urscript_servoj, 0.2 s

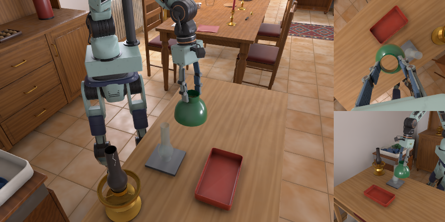R joints -13 27 27 98 -18 48 17, 484 299 1078, 15 9 -98, 50 -87 0, 56. Torso joints 433. Camera 1181 65 1560, -78 16 -61, 21 98 -2
servoj([-0.2310, 0.4779, 0.4652, 1.7168, -0.3076, 0.8367, 0.2998])
rq_move(151)
set_torso([0.433])

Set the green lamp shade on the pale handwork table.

servoj([-0.2947, 0.5407, 0.4457, 1.7682, -0.3606, 0.7300, 0.3336])
rq_move(173)
